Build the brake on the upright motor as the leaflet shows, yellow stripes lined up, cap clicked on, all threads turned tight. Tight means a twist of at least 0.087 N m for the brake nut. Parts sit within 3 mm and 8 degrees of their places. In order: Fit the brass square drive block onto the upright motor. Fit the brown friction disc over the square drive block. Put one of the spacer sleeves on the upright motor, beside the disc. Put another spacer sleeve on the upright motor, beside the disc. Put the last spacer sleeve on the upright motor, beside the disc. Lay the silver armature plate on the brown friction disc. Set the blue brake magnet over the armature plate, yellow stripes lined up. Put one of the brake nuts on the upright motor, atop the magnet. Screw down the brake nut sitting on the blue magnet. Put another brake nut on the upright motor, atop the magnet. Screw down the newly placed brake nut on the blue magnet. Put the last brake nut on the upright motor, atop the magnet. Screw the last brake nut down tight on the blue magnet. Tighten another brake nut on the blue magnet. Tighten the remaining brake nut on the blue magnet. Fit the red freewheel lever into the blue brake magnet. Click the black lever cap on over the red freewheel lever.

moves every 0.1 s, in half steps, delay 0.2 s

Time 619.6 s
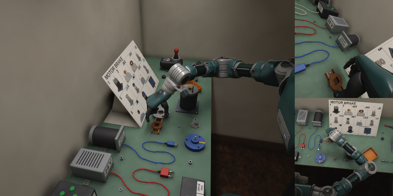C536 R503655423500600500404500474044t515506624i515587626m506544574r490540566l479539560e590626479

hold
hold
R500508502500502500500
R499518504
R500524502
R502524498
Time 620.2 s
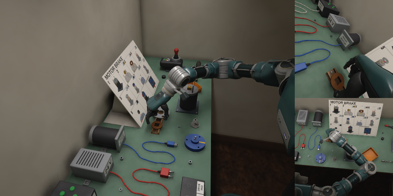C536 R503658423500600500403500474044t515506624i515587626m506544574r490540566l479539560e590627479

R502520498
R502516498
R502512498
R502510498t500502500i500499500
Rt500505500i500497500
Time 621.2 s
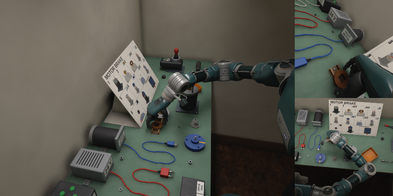C536 R503665424500600500403500475037t515511624i515584626m506544574r490540566l479539560e592630479

Rt500503500i500496500
Rt500503500i500495500
Rt500504500i500495500
Rt500502500i500498500
Rt500506499i500494499m500500499r500500498l500500499
Rt501511498i501490498m500500497r500500497l501500497
Ri501489498
Rt501513498i501488498m500500497r500500497
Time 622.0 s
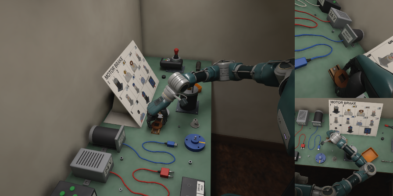C536 R503665424500600500403500475031t515515624i515578626m506544574r490540566l479539559e592630479

Rm500500497r500500497l501500498
Rm500500497l500500498
Rt500512499m500500497r500500497l500500498
Rm500500497r500500497l500500498
R502496498
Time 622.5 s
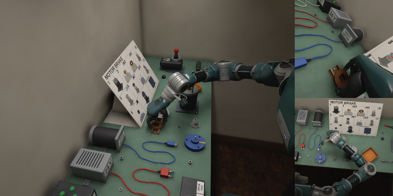C536 R503665424500600500403500475029t515516624i515577625m507544568r491540561l479539555e592630479

R502484498m500500497r499501498l500501498
R502466498
R506448501
R511434508m500501498r500501499l500501499e500466514
R526422522
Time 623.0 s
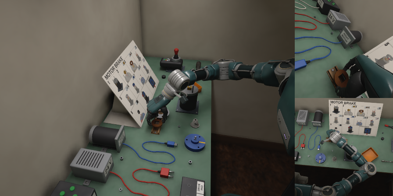C536 R503661424500600500403500475029t515516624i515577625m507544564r490540558l479540553e591629479

R542414536
R558414547r500501499l500501499
R568420558
R575430565
R578440569500498500500r500501499
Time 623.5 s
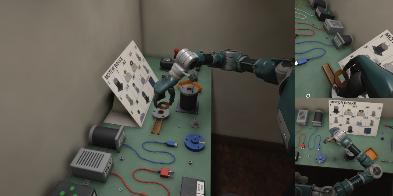C536 R513640433500600500403500475030t515516624i515577625m507545563r490541557l478542551e597619485

R577450567
R575460563500498498500
R568472558
R561482553
R554492544500498500500
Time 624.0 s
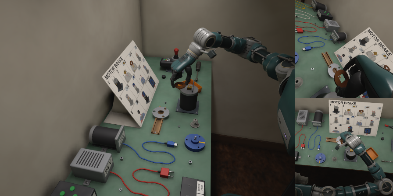C536 R533626450500600499404500473030t515516624i515577625m507545563r490542556l478542551e622607493

R544500535
R532512525
R519518515
R509514505500500498500
hold
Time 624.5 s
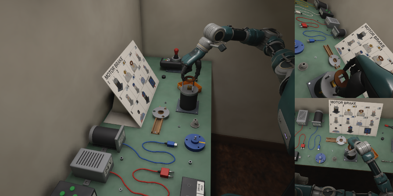C536 R545626460499600499404499472030t515516624i515577625m507545563r490542556l478542551e643597492

R502500498
hold
hold
R502504498500496502500
R502512498499494504500
R502516498498496502500
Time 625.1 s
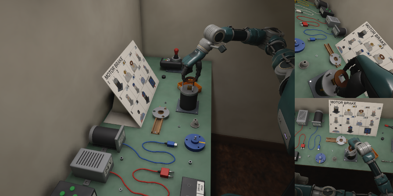C536 R546627461500600499404500472030t515516624i515577625m507545563r490542556l478542551e645595492

R501518496
R501518496
R501520496
R502518498
R502518498
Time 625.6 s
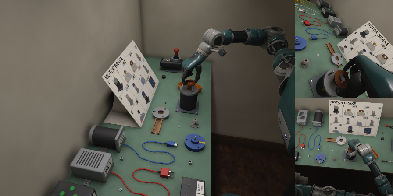C536 R546632461499600499405499470030t515516624i515577625m507545563r490542556l478542551e647594491

R502512498
R501508496
R499504496
R500504498
R502504498
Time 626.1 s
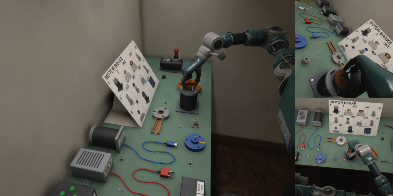C536 R546636461499600499405499470030t515516624i515577625m507545563r490542556l478542551e647594491

R502504498
hold
hold
R502500498
hold
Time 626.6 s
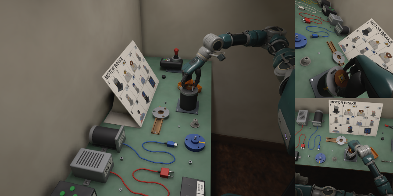C536 R546637461499600499405498470030t515516624i515577625m507545563r490542556l478542551e647594491

hold
R501502496
R501506496t501509499i501491499
Rt500503500i500497500
Rt500499500i500501500
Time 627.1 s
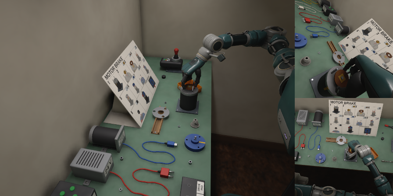C536 R546638461499600499405498470030t515516624i515577625m507545563r490542556l478542551e647594491

Rt500499500i500501500
Rt500498500i500502500
Rt500498500i500502500
Rt500495500i500504500m500500502r500499502l500499501
Rt500496500m500499506r500497503l500500503
Rt500498500m500498507r500498506l500499504
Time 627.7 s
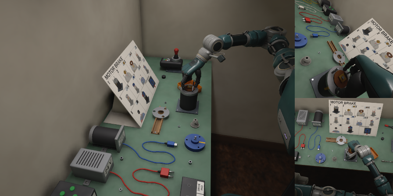C536 R546638461499600499405499470034t515513624i515580625m507545563r490542556l478542551e647594491

R500500498m500499507r500499504l501497504
R500498498m500500506r500500503l501498505
R500486498m500502506r500501504
R500470498m500501505
R502456498l500500502
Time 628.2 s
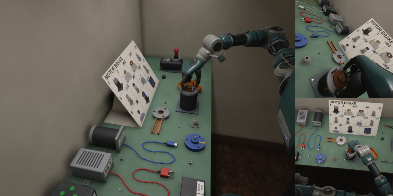C536 R546638461499600499405498470037t515510624i515583625m507543572r490540562l479539557e647594491

R502450498m500499500r500500502
R502452498
R499458496
R500474498
hold
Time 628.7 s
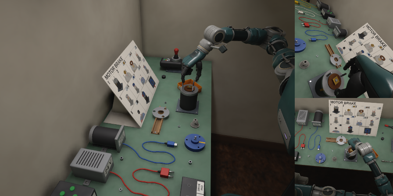C536 R546627461499600499405498470038t515510624i515583625m507543575r490541566l478539560e646595491

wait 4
R501500496
hold
hold
hold
Rt500499500i500502500
Rt500495501i500507501
Rt500487500i500515500
Rt500481499i500519499
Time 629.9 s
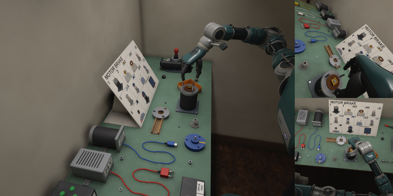C536 R546625461499600498405498470038t515510624i515584625m507543575r490541566l478539560e645595491

Rt501483498i501515498
hold
Ri500503499
hold
hold
